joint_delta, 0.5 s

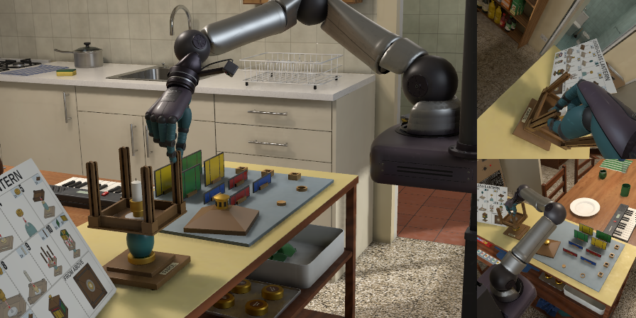R joints 15 62 74 86 -35 45 -42, 486 353 1097, 0 4 -100, -6 100 4, 2, tips 15 35 124, 16 60 125, 7 45 63, -10 43 56, -22 42 51. Torso joints 795. Base. Camera -282 1546 1460, 45 -86 -26, -89 -46 -3

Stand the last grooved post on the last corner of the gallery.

R501492506496505510502511t500490500i499509500m500500502r500499502l500499501
